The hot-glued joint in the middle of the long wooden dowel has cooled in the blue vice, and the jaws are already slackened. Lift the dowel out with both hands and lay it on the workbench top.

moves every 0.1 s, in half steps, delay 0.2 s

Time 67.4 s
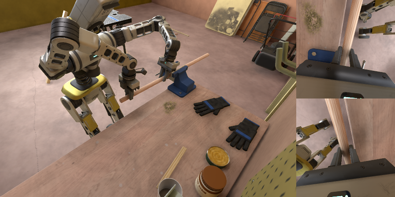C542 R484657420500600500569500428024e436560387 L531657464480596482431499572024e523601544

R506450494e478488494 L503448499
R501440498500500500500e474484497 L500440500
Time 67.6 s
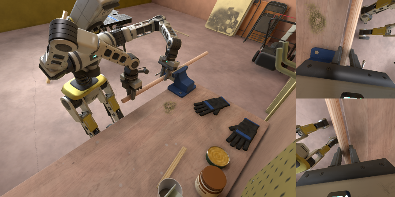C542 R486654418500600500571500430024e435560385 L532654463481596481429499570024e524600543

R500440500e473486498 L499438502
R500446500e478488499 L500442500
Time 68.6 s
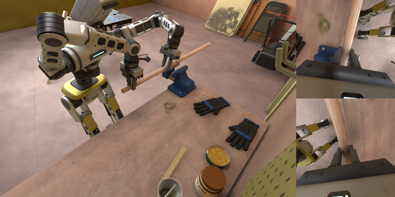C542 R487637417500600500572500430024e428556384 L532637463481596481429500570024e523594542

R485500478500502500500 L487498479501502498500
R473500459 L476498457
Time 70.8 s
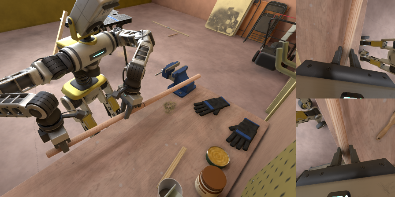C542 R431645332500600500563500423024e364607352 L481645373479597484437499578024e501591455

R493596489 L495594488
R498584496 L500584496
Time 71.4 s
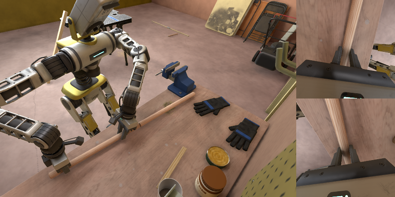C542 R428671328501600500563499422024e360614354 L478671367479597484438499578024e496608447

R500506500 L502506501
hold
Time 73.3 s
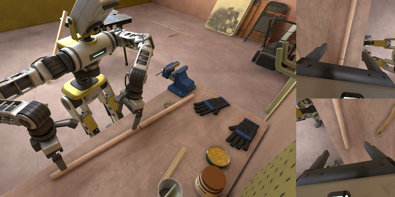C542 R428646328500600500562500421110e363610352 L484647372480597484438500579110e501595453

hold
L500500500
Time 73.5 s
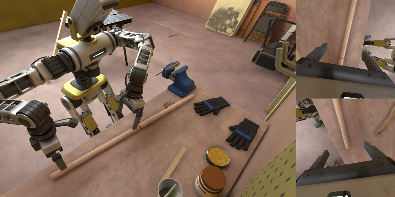C542 R428646328500600500562500421110e363610352 L485646372480597484438500579110e501595453

hold
hold
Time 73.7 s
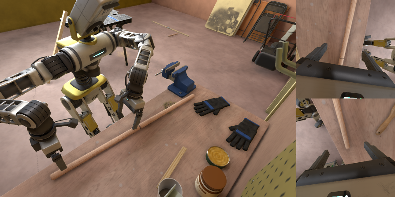C542 R428646328500600500562500421110e363610352 L485646372480597484438500579110e501595453

hold
hold
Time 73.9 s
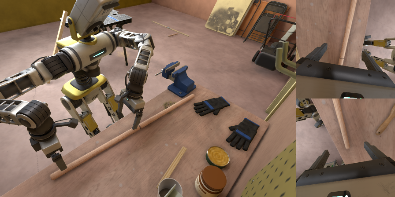C542 R428646328500600500562500421110e363610352 L485646372480597484438500579110e501595453

hold
hold
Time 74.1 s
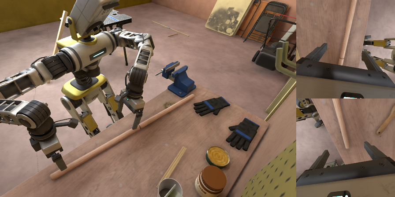C542 R428646328500600500562500421110e363610352 L485646372480597484438500579110e501595453

done
